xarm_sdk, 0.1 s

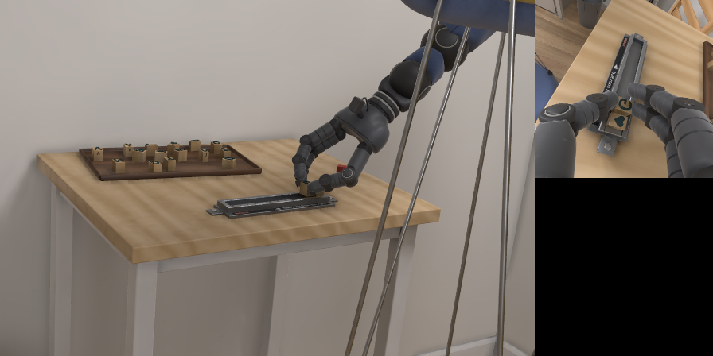R 460 -313 847, 37 63 -68, 93 -25 28, 13, tips 0 -18 176, 15 14 176, -15 20 179. Base. Camera -189 944 1273, 49 -82 -29, -84 -53 9
arm.set_servo_cartesian([460.4, -312.5, 847.5, 157.7, -42.6, 90.5])
arm.set_gripper_position(73)
arm.move_thumb(0.0, -18.5, 176.1)
arm.move_index(15.2, 13.6, 176.1)
arm.move_middle(-15.2, 20.4, 178.9)
base.move(0.0, 0.0, 0.0)

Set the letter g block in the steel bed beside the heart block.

arm.set_servo_cartesian([459.1, -313.9, 841.9, 157.7, -42.6, 90.5])
arm.set_gripper_position(1)
arm.move_thumb(0.0, -11.8, 173.7)
arm.move_index(15.2, 14.2, 176.3)
arm.move_middle(-15.2, 11.2, 175.9)
base.move(0.1, 0.0, 0.0)
